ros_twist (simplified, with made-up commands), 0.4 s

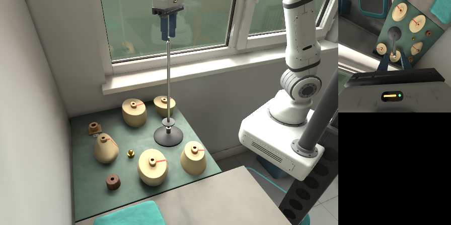R 399 394 477, 0 0 -100, -24 97 0, 33. Base. Camera -159 886 721, 59 -52 -61, -66 -75 0

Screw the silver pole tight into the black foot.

twist: {linear: {x: 0.001, y: -0.003, z: -0.096}, angular: {x: 0.00, y: 0.00, z: 0.00}}
gripper: {position: 0.025}
cmd_vel: {linear: {x: 0.000, y: 0.000}, angular: {z: 0.000}}
